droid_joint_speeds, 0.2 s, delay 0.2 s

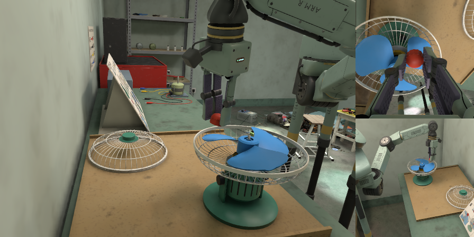R joints -57 112 78 77 61 110 -33, 730 114 227, -13 -12 -98, 9 -99 11, 28. Torso joints 618. Base. Camera 1044 502 380, -46 -82 -33, -88 48 5

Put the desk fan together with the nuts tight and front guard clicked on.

[-0.26, 0.03, 0.10, 0.23, -0.17, -0.07, -0.69, 0.88, 0.000, 0.000, 0.000, 0.00]
